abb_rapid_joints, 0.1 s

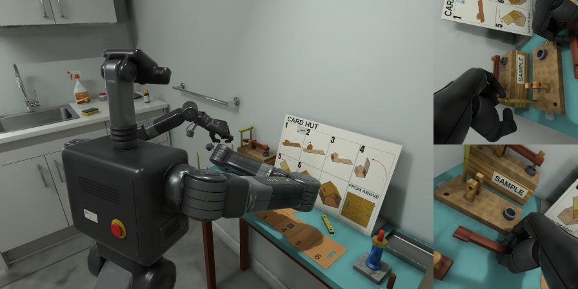R joints 74 32 -80 117 33 -96 106, 492 -75 15, 9 19 -98, 91 -41 0, 3, tips 15 33 125, 16 58 126, 7 44 67, -10 41 59, -21 41 54. L joints 79 28 -58 93 64 -64 -29, 608 40 140, 49 5 -87, -22 97 -7, 10, tips 17 -28 106, 18 -64 107, 6 -43 74, -10 -40 66, -21 -39 59. Torso joints 210. Base. Camera -357 -504 623, 78 47 -41, 50 -87 -5
T_ROB_R: MoveAbsJ [74.4,31.9,-80.0,117.2,32.6,-95.7,106.4], vmax, fine, tool0;
T_ROB_R: g_MoveTo 2.8;
T_ROB_R: Set_thumb [15.2,33.4,124.6];
T_ROB_R: Set_index [15.7,58.5,125.7];
T_ROB_R: Set_middle [6.6,43.9,67.4];
T_ROB_R: Set_ring [-10.3,41.0,59.5];
T_ROB_R: Set_little [-21.3,40.6,54.0];
T_ROB_L: MoveAbsJ [78.8,27.9,-58.5,93.2,64.0,-64.4,-28.6], vmax, fine, tool0;
T_ROB_L: g_MoveTo 10.0;
T_ROB_L: Set_thumb [17.1,-28.5,106.0];
T_ROB_L: Set_index [17.7,-63.7,107.4];
T_ROB_L: Set_middle [6.3,-43.3,73.6];
T_ROB_L: Set_ring [-10.1,-40.2,65.5];
T_ROB_L: Set_little [-21.5,-39.1,59.2];
Set_torso [209.7];
Set_base [0.0,0.0,0.0];

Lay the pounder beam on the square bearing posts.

T_ROB_R: MoveAbsJ [74.6,31.8,-79.9,117.3,32.8,-96.1,106.4], vmax, fine, tool0;
T_ROB_R: g_MoveTo 0.0;
T_ROB_R: Set_thumb [15.3,38.5,123.3];
T_ROB_R: Set_index [15.9,53.8,124.3];
T_ROB_R: Set_middle [6.6,43.8,67.3];
T_ROB_R: Set_ring [-10.5,41.2,59.1];
T_ROB_R: Set_little [-20.3,39.9,54.7];
T_ROB_L: MoveAbsJ [78.8,28.4,-58.9,94.9,62.0,-65.0,-26.7], vmax, fine, tool0;
T_ROB_L: Set_thumb [17.1,-28.4,105.9];
T_ROB_L: Set_index [17.0,-64.5,108.4];
T_ROB_L: Set_middle [5.5,-43.3,74.0];
T_ROB_L: Set_ring [-10.2,-40.2,65.8];
T_ROB_L: Set_little [-20.8,-39.0,59.8];
Set_base [-0.1,-0.1,0.0];
